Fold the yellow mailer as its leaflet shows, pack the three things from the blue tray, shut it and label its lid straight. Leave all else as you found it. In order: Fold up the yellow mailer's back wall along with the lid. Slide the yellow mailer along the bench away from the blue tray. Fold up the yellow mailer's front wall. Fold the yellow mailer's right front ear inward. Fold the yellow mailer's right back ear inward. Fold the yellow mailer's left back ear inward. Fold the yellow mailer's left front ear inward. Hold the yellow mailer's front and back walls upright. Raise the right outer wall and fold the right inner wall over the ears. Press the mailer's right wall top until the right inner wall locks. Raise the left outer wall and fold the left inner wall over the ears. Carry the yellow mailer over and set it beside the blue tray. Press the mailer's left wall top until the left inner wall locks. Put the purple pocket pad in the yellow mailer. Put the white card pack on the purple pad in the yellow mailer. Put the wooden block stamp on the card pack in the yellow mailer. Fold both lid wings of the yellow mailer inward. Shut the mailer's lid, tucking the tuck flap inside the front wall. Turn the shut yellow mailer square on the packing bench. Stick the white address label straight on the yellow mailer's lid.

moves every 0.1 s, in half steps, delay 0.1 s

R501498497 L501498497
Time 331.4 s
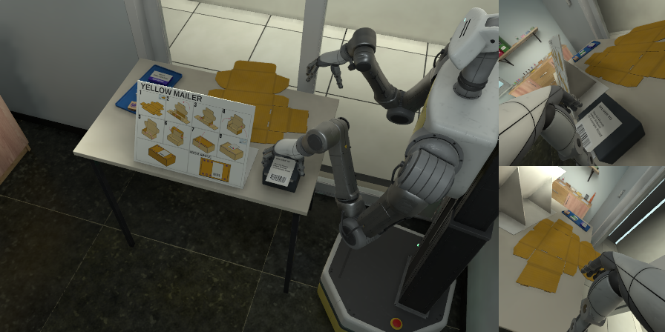C552 R568789572500600500410500544104t509490633i525612635m507613635r489613631e642807555 L528796479500600500590500456104t509510633i525388635m506387635r489387631e585812428

Rt501505501i500504499m500501500
Rt504527505i501516493m500510499r500504499
Rt511565500i503531482m499525495r498513496
Rt517592479i504536474m499537487r495532484
Rt517583465i503524479m498538478r494531482
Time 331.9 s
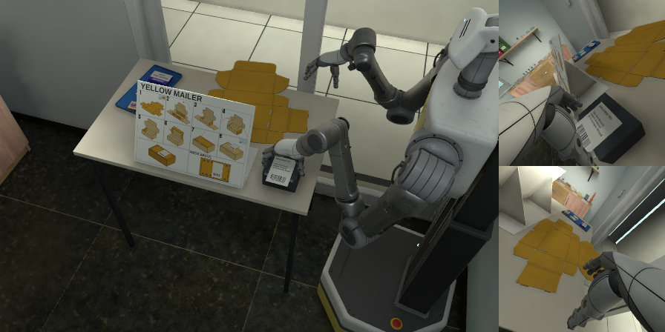C552 R568789572500600500410500544092t513520638i526629627m506625634r488619630e642807555 L528795479500600500590500456104t509510633i525388635m506387635r489387631e585812428

Rt511549470i501510490m499520486r495526480
Ri500504495m499511490r497512489
Rt502508492i500504495m500506494r499506493
hold
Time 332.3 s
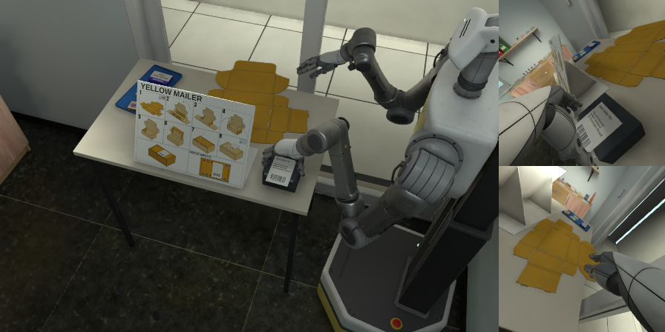C552 R568789572500600500410500544039t529601605i528650610m505661615r482654608e642807555 L528795479500600500590500456104t509510633i525388635m506387635r489387631e585812428

R502492499 L502494499
R502480499e498482501 L502480499e500482500
R501462497e500464500 L502464499e500464500
R501450497e497454502 L501450497e497454502
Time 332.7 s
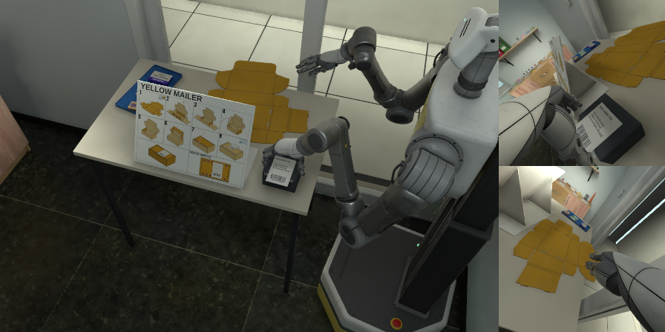C552 R568787572500600500410501544037t530605601i528651609m505665610r481656605e642806556 L528794479500600500590500456104t509510633i525388635m506387635r489387631e585811428

R503448496e493454504 L503448496e494456506
R501450497e495456503 L501452497e496456505
R502454499e497456502 L500456500e498458501
R502464499e505460497 L502464499e504460495
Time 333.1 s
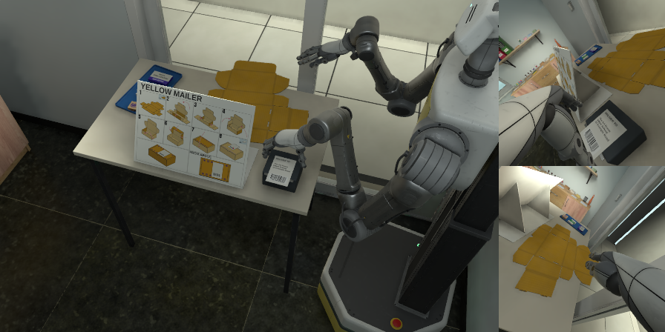C552 R568777572500600500410500544037t530605601i528651609m505666610r481656605e641796556 L528783479500600500590500456104t509510633i525388635m506387635r489387631e584801429

R501478497e512470493 L501478497e509470491
hold
hold
hold
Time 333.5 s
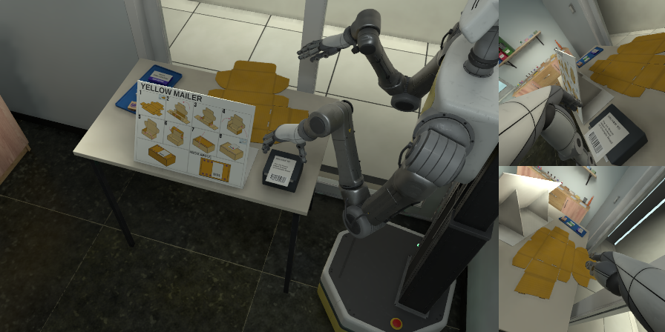C552 R568772572500600500410500544037t530605601i528651609m505666610r481656605e643790555 L528778479500600500590500456104t509510633i525388635m506387635r489387631e586795428

L502498499
hold
B498504496
B494515486
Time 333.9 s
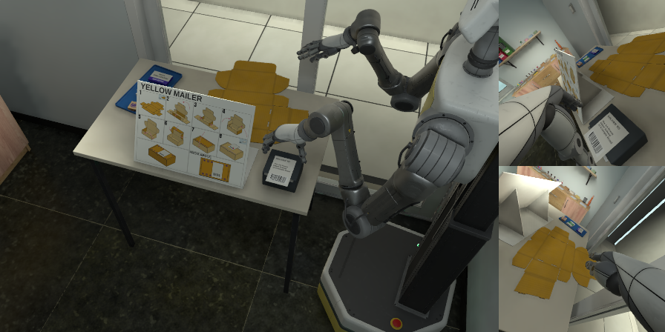C552 R568772572500600500410500544037t530605601i528651609m505666610r481656605e642790555 L528779479500600500590500456104t509510633i525388635m506387635r489387631e586795428

B490530473
B486542461
B483550454
B482554451
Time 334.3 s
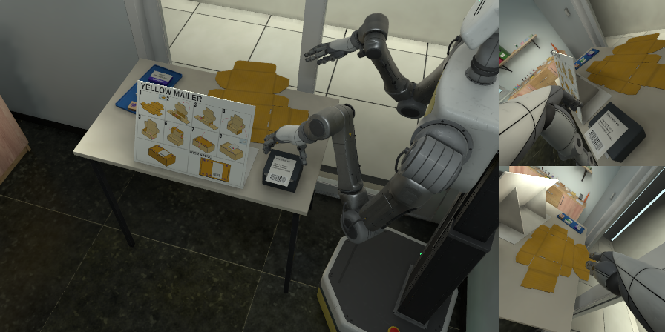C552 R576772566500600499414501550037t530605601i528651609m505666610r481656605e648790544 L529778477500600500586500450104t509510633i525388635m506387635r489387631e582795420

B483552452
B485544458
B488533469
B493519482
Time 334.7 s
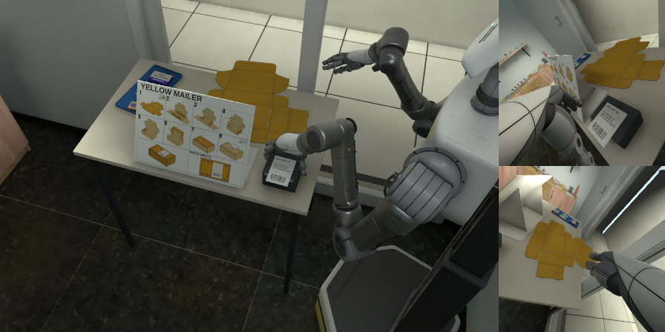C552 R588771551500600500421500562037t530605601i528651609m505666610r481656605e657790520 L529778469500600500579500438104t509510633i525388635m506387635r489387631e574795408

hold
hold
hold
hold
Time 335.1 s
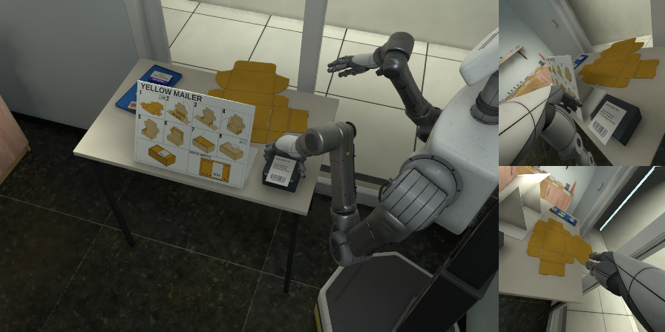C552 R590772549500600500423500564037t530605601i528651609m505666610r481656605e658790515 L529779469500600500577500436104t509510633i525388635m506387635r489387631e572795405

hold
hold
hold
hold
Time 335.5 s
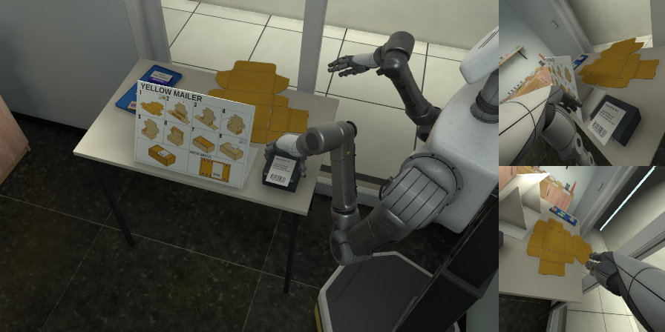C552 R591772549500600500423500564037t530605601i528651609m505666610r481656605e658790515 L529778468500600500577500436104t509510633i525388635m506387635r489387631e572795405

R490512515497498497500 L498508521500502500500
R479528533495498494500 L494520546501506501500e479496501
R467544550493498490500 L491530572501508501500e444492490
R460552562491496487500 L487536586501508501500e416484486
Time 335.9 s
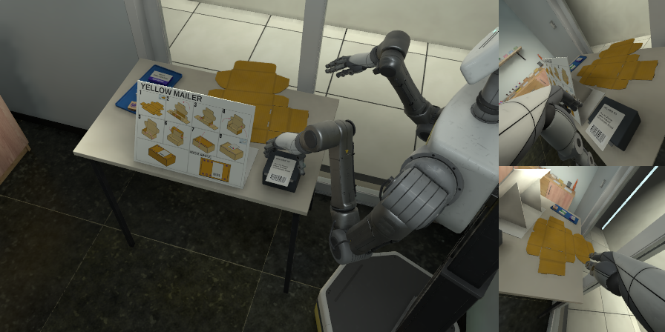C552 R588775552503600497423504563037t530605601i528651609m505666610r481656605e658789516 L529781473500600500575500434104t509510633i525388635m507387635r489387631e571795405

R455556566491494487500 L486538590504510502500e406476490
R457558568491494487500 L487540592504510502500e404468497
R458558567492496488500 L487540592504510502500e405460507
R458556567492496488500 L487538592506510500500e420458520
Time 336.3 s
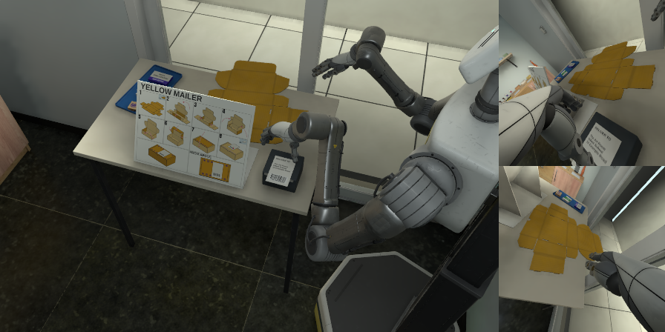C552 R580787566514598489422517560037t530605601i528651609m505666610r481656605e653785523 L526789493498600500571501429104t509510633i525388635m507387635r489387631e552790404

R457558568493496487500 L487538592506510500500e432458530
R457558568493496487500 L487538592504510502500e458464542
R459558568493496490500 L487538592504510502500e466462548
R464556567496496493500 L487538592506510500500e469460551
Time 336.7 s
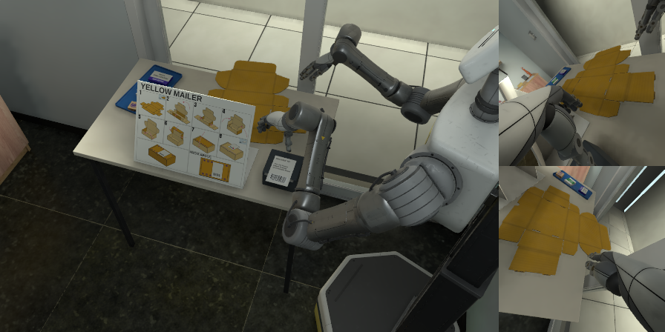C552 R571800581524595483422530555037t530605601i528651609m505666610r481656605e645778531 L523798513498600501565502424104t509510633i525388635m506387635r489387631e538781411

R473546556500498497500 L485536580506508500500e473460547
R480534540 L481534567504508502500e473460542
R492518521 L469534546e478468532
L455538528
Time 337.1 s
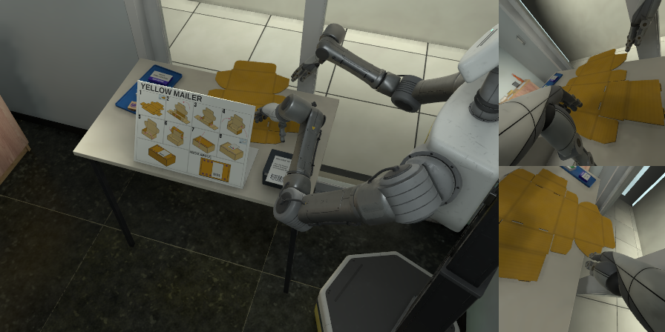C552 R564811593529594480423535553037t530605601i528651609m505666610r481656605e637771537 L519807532497600502560504420104t509510633i525388635m507387635r489387631e532772422

R500496497501500501500 L451538515503502500500
L454532507
L472518502503500500500
L490506498
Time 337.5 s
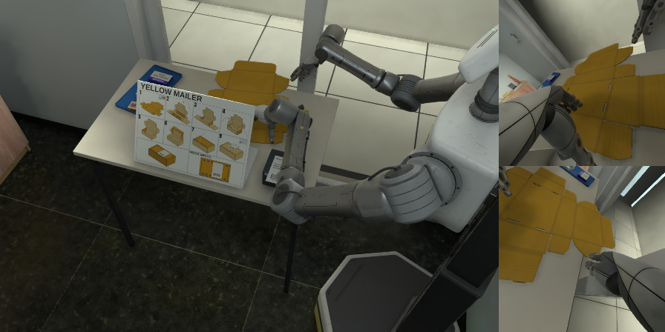C552 R564812594528594480423534553037t530605601i528651609m505666610r481656605e637771537 L510815536497600503559504419104t509510633i525388635m506387635r489387631e530769425

hold
hold
hold
hold
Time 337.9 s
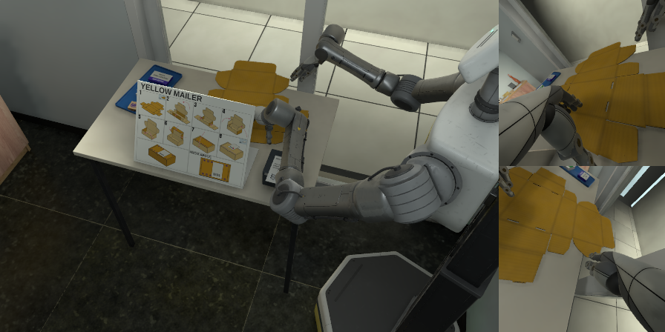C552 R564812594528594480423534553037t530605601i528651609m505666610r481656605e637772537 L509816537497600504559505419104t509510633i525388635m506387635r489387631e530769425

R499496496
L500496494
hold
hold
R500496497
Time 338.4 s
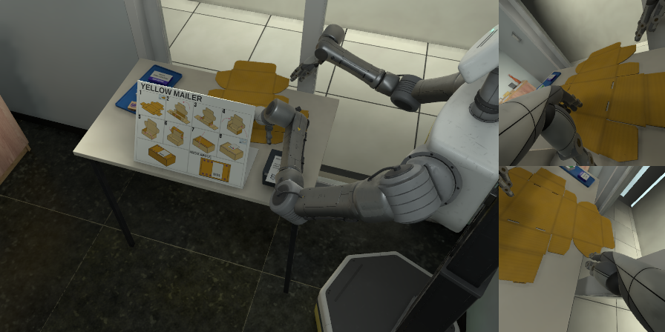C552 R564812594528594480423534553037t530605601i528651609m505666610r481656605e637772537 L509816536497600504559505419104t509510633i525388635m506387635r489387631e530770425

hold
Lt500497501i500497499m500499500
Lt503477505i501486494m500491499r500497499
Lt510438501i503471483m499476495r498485495
Lt517409482i503466475m499460485r495472488
Lt517417468i503471474m498465482r494466479
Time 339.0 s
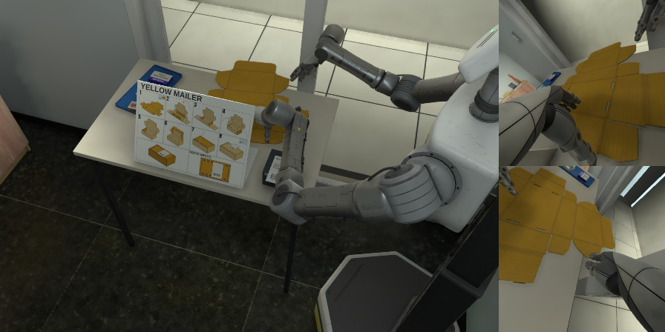C552 R564812594528594480423534553037t530605601i528651609m505666610r481656605e637771537 L509816536497600504559505419093t513484638i526373628m506376634r488381630e530770425

Lt512445466i502484484m499475482r495479485
Li501493492m499488489r497489491
Li500497496m500494494r498493493
hold
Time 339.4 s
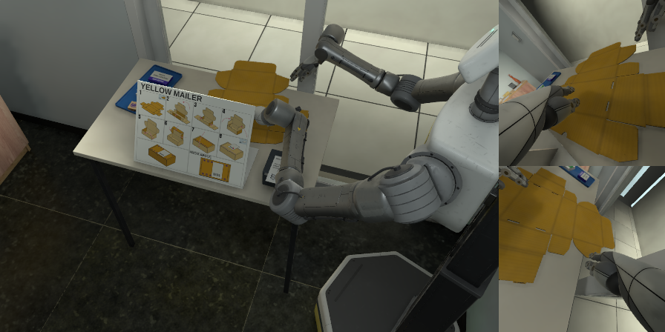C552 R564812594528594480423534553037t530605601i528651609m505666610r481656605e637771537 L509816536497600504559505419039t530398604i529348609m505336613r482348610e530770425

R503500503 L500508497
R508504514 L503528494
R508514517500502500500 L504544493
R505530509 L506550495
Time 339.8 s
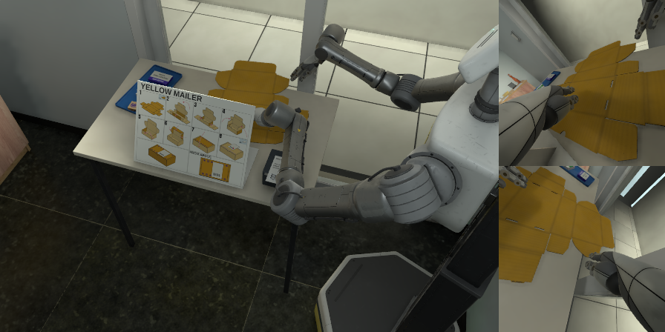C552 R565812595528594480423534553037t530605601i528651609m505666610r481656605e637771538 L509819536497600504559505419038t530395601i528349609m505335610r481343605e531770425

R500540500 L503548494
R497542497 L502536496
R492534500503500500500 L502528496
R486524502506500503500 L502526496
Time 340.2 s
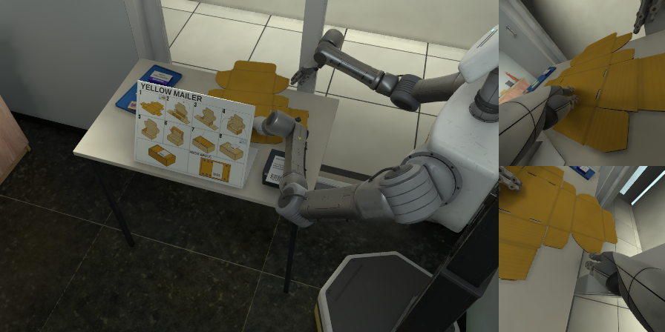C552 R565820597528594480423535554037t530605601i528651609m505666610r481656605e636771537 L509829535497600504559505419038t530395601i528349609m505335610r481343605e534773424

R481514504505500506500 L502520496
R483510502504500507500 Lt500501501i501497496
R487506501505500509500 Lt500501502
R492504500507498510500 L499508499497500497500i501498497
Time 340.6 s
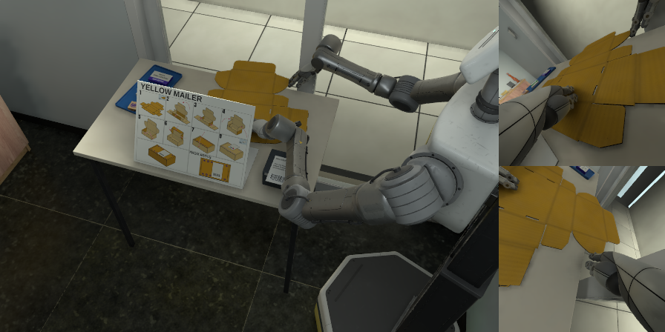C552 R562825598525595482422531555037t530605601i527650610m504665611r481656605e634771536 L509832535496600506559507420038t531393599i528346606m504332607r481343605e536774424

R496502498508498512500i502504494 Li501498496m500503504
R497502497508500512500i502505494 Lt499503503i502498496m501504504
R496502496508500512500i502505493m502502498 L502506496t499503504i502498496
R496502496505498511500i502505493 Lt499504505i502499496m501504505
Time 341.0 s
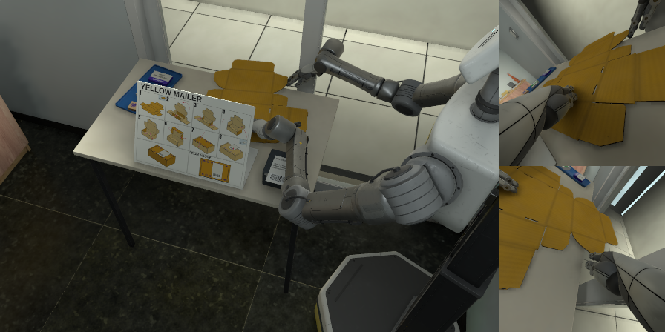C552 R560826598518598487420522557037t530605601i528651610m504665611r481656605e638775534 L509832536496600507559508420038t531393598i528346606m504332607r481343605e536775424

R497504497505498511500i502505492 Li501498495m501505506
R496502498508500512500i502505492 Lt499504504i500499497
R497502497508500512500i502505491 Lt499505506i499500501m501507507r501501501
R497502497507500510500i502506490 Lt498506507i499502504m501507508
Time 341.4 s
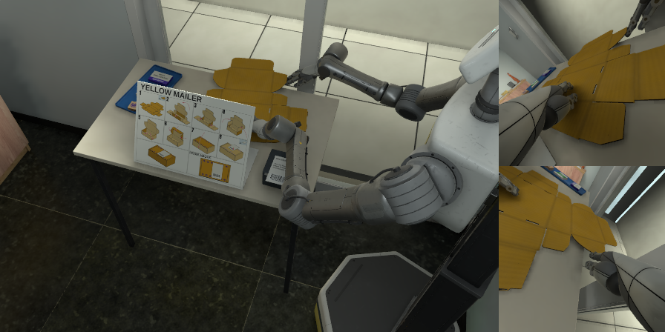C552 R559827598509599492419512557038t530605601i528652608m505666609r481656605e641778531 L509832536496600507559508420039t531393598i530344601m504332607r480343605e536775424

R496504498508498512500i502506490m499499501 Li499501503
R492504500508498514500i502506490 Lt498507507
R492504500508498517500i502503495 Lt498507508m502508509
R489504500509498519500 Li500501500
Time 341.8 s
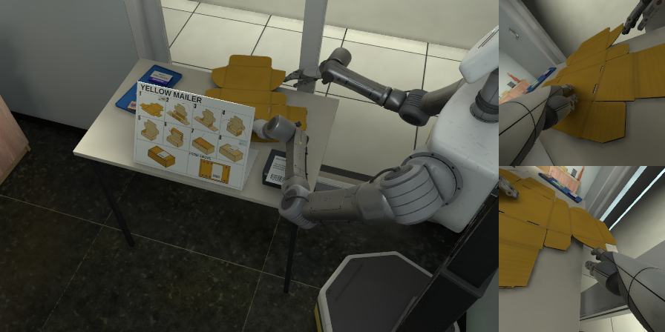C552 R558829599498600498418500557041t530605601i529658599m505665610r481656605e645781527 L509832536496600507559508420040t531394599i529344604m504332607r481344605e536774424

R489504500509498519500i502501499 Lt498507509m502509510
R489504500509498519500i502501500 Lt498507508
R489504500509498519500 Lt498506507m503509510
R487504501509498519500i502501500 Lt498507508
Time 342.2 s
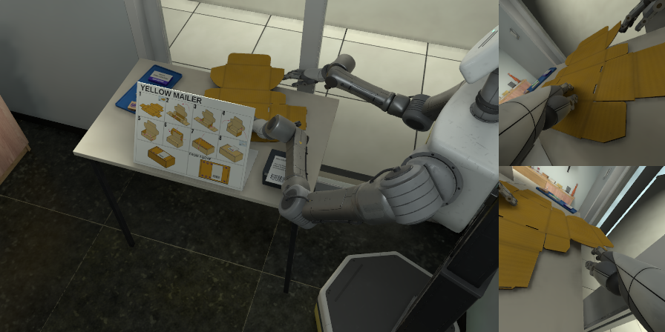C552 R555830599486599504418487556040t530605601i529657599m505665610r481656605e647783525 L509831536495600507559508420039t531394600i529346605m504333609r481344606e536774424

R486506500509496519500i502500500
R480506499508494520500i502500501 Lt498508508m503509510
R475504499508492520500
R470502500506492521500i502500500 Lt498508508
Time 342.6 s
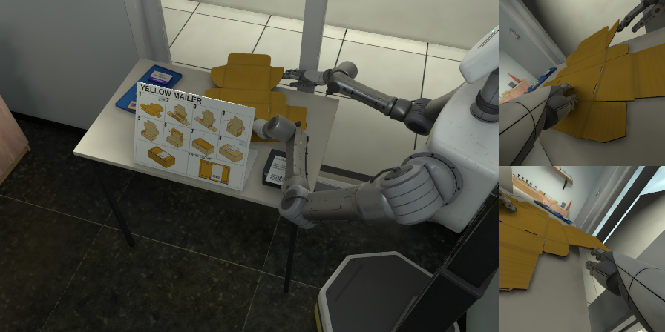C552 R551832600470595509420470552040t530605601i529656602m505665610r481656605e649785523 L509831536495600507559509420039t531395600i529345604m504333609r481344606e536774424

R472502502506492521500 Lt498509510m504510510
R474502502506492519500i502501499 Lt497510511
R483500499504494513500
R492498497
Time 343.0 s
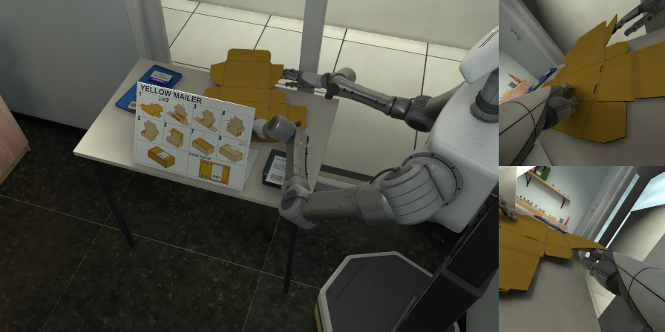C552 R545832601457590511423457547039t530605601i529655604m505665610r481656605e649783525 L509831536495600508559509420041t530396601i529345604m504334610r481344606e536775424

hold
R497498497501500501500
hold
Lt498508509m505510509
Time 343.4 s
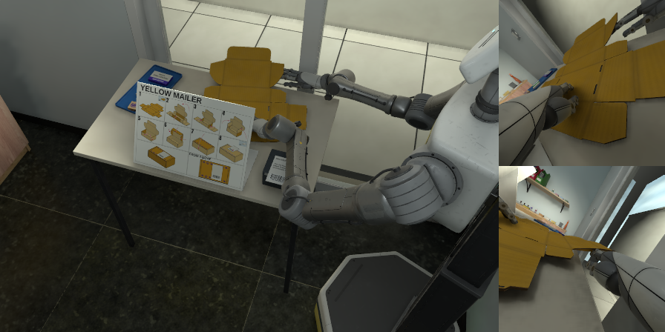C552 R544832601454588511424455546039t530605601i529655605m505665610r481656605e649783526 L509831536495600508559509420041t530397602i529345604m504334610r481344606e536775424

R500496497
L502516493489502494500
Ri501502498 L502520493486502491500t498507508m504511510e492480524
L502526496483502488500t498507508e493476531
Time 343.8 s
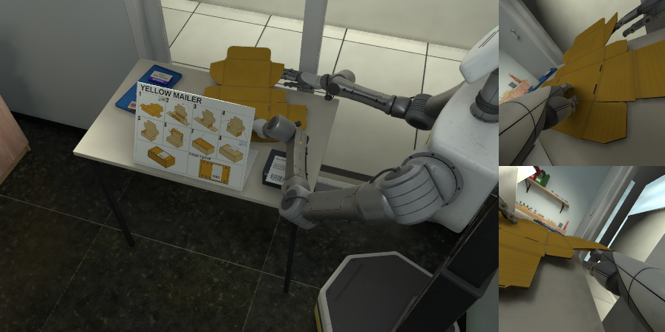C552 R544832601454588511424454546039t530605601i529655605m505665610r481656605e649783526 L509831536496600507559508420040t530396601i529345604m505334609r481344606e535773425

L500532497479500487500t498506507m504511511e497476538
R489500500501496501500i502503497 L500534497479500487500t499505505m504511511e502480537
R470498500504494504500 Lm504511512r499500500
R458498499504490507500i502501499 Lt499505506i500500501
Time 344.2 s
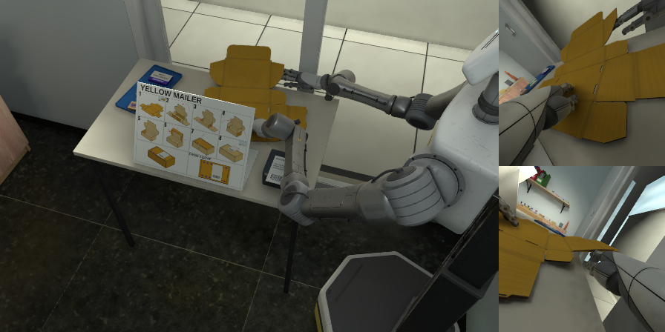C552 R543832600454588511424454545039t530605601i528654606m505665610r481656605e648782527 L509831536498600504559504420039t531394599i529345604m505332606r482343605e535772426

R455498493504484507500i502498501 L499532496t498506508i500501502
R462498489503480506500i503503496 Lt498506508
R471500486501478501500i503504493 Lt499505506i500501501m503512514
R474498484501476499500i504504494 Lt498507507m503513514r500502502
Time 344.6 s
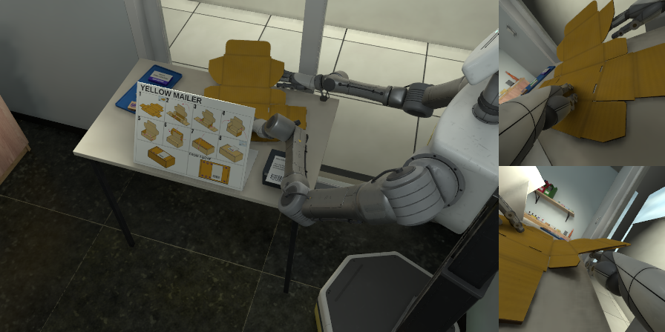C552 R535832599448585509422449537038t530605601i527653607m505665610r481656605e646775536 L509832536497600505560506420039t531393598i529345604m505332606r481343604e535773426

R477496478500472497500i504503496 Lt498506507m503514515
R476492471500472494500i504502498 Lt499504506i501502502m503516517
R474488469500474489500i504502498 Lt499504506m503516517
R475484474503478483500i504500499 Lt499503504m503517518
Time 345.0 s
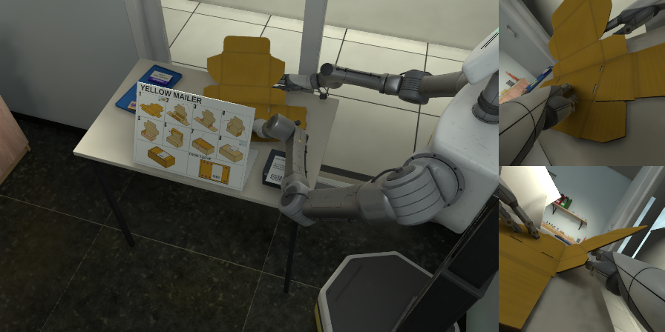C552 R530831595449586500416450522040t530605601i528657601m505665610r481656605e641769542 L509832536497600505560506420039t531393598i529345604m505332607r481343604e535773426

R480480478503480480500i503499500 Lt499506506r499502502
R482476481504482477500 Lm503518518
R485472484505486476500i502499501 Lm503519518r500502503
R485472484504488475500i502499501 Lt498505507r500502503
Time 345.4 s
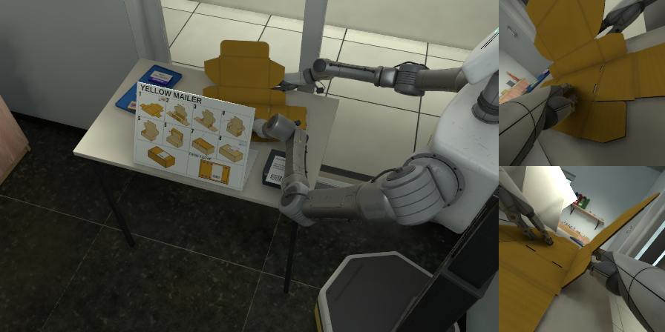C552 R527827590461592495408461508040t530605601i530656602m505665610r481656605e637763546 L509832536496600505560507420039t531394598i529345604m505332607r481344605e535773426

R485474484502490473500i502500501 Lt498506508m503519518
R489476485504494475500i502502499 Lt499504505
R491478487504494477500i502501499 Lt500502502m503519518
R492484488503494483500i502499501 Li500500501m503520518
